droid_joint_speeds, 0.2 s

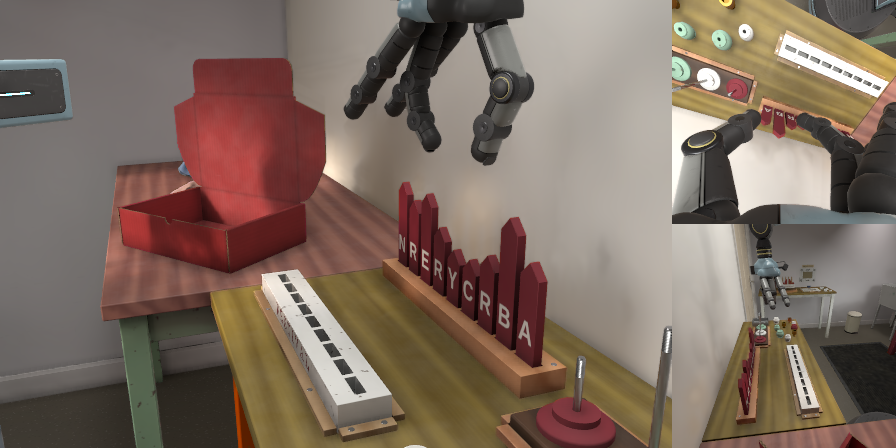R joints -2 42 34 94 -26 55 -113, 693 316 295, -6 -2 -100, -93 37 5, 49, tips 0 -44 176, 30 125 157, 0 28 178, -30 125 157. Torso joints 661. Base. Camera 933 -273 385, -52 80 -28, 84 54 -3

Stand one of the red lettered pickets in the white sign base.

[-0.01, 0.14, 0.13, -0.10, -0.17, 0.06, -0.54, 0.77, 0.000, 0.034, 0.000, 0.000, 0.000, 0.000, 0.000, 0.000, 0.000, 0.000, 0.000, 0.000, 0.000, 0.000, 0.000, 0.00]
